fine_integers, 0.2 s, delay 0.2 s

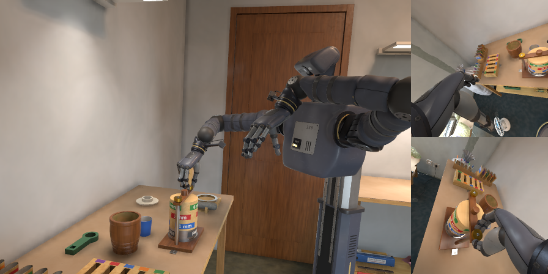R 485 -204 189, 0 0 -100, 91 42 0, 21, tips 14 29 124, 24 65 125, 6 64 125, -10 41 57, -22 41 51. L 401 143 383, 0 0 -100, -100 0 0, 96, tips 15 12 123, 21 -106 124, 4 -106 125, -13 -107 122, -28 -104 102. Base. Camera 914 846 528, -42 -90 -12, -91 42 4
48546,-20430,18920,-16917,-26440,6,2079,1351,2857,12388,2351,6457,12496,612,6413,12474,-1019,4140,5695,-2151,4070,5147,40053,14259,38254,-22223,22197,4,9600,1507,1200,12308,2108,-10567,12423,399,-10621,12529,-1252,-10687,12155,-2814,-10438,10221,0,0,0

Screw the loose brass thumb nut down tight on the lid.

48671,-20362,18975,-23243,-21065,-2,610,1930,5953,11187,2117,4963,11998,572,5095,11932,-1043,4160,5685,-2147,4166,5050,40079,14340,38238,-22223,22195,-28,9600,1507,1198,12309,2108,-10567,12423,399,-10621,12529,-1252,-10688,12155,-2814,-10439,10221,5,1,5
